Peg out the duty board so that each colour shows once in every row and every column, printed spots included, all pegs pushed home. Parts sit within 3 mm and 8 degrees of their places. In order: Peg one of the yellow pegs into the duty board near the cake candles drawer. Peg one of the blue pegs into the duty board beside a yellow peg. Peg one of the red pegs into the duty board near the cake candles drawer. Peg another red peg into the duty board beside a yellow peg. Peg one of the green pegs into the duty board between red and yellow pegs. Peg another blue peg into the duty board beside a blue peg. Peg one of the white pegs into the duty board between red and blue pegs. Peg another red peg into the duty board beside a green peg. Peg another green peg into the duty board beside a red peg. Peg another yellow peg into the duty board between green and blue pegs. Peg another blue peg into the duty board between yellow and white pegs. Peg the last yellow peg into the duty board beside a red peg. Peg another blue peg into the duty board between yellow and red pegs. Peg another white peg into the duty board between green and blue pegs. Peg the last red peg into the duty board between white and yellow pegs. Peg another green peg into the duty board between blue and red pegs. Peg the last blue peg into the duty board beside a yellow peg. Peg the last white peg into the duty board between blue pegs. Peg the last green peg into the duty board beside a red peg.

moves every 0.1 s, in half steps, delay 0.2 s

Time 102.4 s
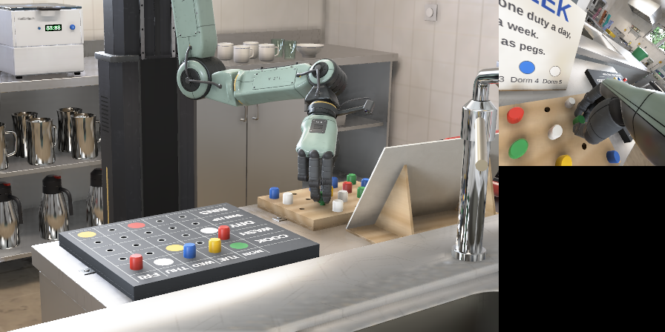C514 R541618679500600500475500403011t520541648i531572650m509571649r487548573e471569754

R467448463
R446462442501502502500r500501497
R431480424500504500500
R426494418500504500500
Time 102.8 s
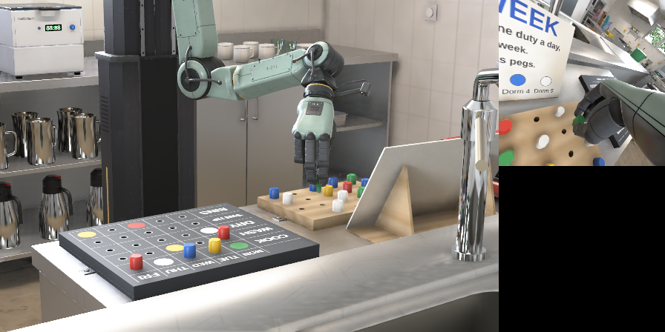C514 R536607673500600500475500403011t520541648i531571650m509571649r487550570e471568752

R426498418r500502499
R426500418498504501500
R427500420
R426500418498504501500
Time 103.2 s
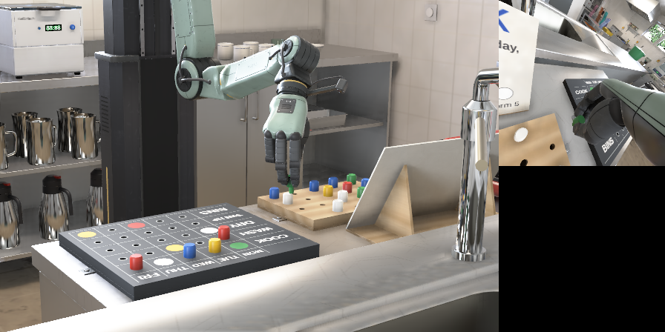C514 R519605655500600501473501404011t520541648i531571650m509571649r487552567e469568748

R425500416498504501500
R427500415496504502500
R426500418496504502500
R426502418498504501500
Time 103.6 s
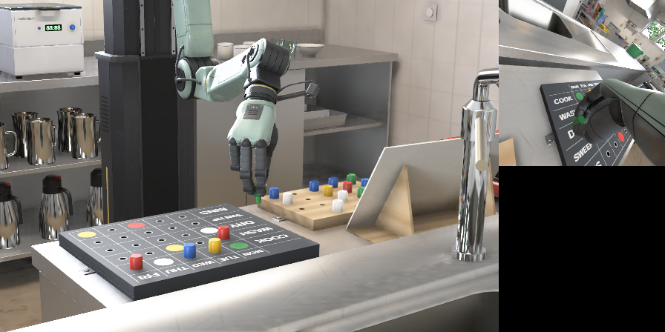C514 R502605637500600501470501405011t520541648i531571650m509571649r487552567e470567740

R429506421498504501500
R437520428
R448534441498502501500
R469538466
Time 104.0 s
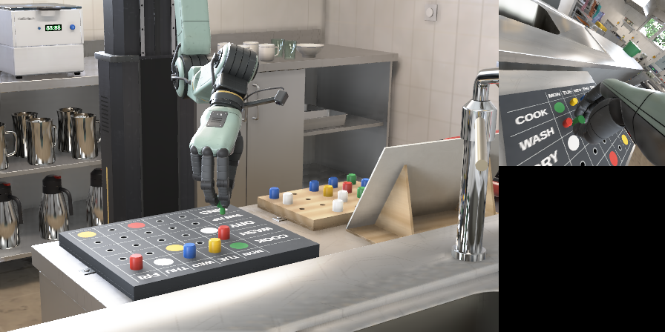C514 R486607619500600501467501405011t520541648i531571650m509571649r487552567e468564729

R490534487
R499520498
hold
hold
